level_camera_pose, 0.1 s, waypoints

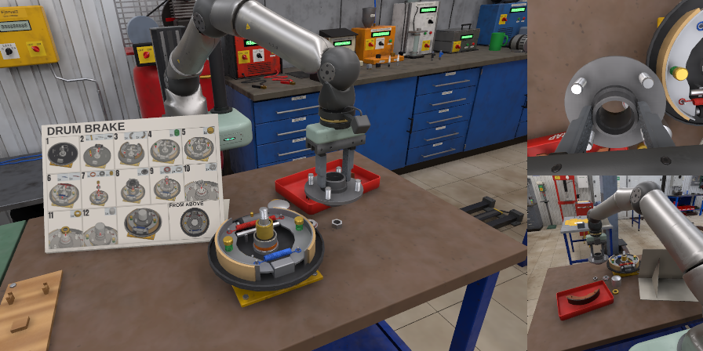R 130 332 640, 0 100 1, -93 0 -37, 50. Camera 487, -3 44 90, 100 6 0
R533583410500600501407500463050

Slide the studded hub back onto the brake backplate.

R517574401500600499407500463040
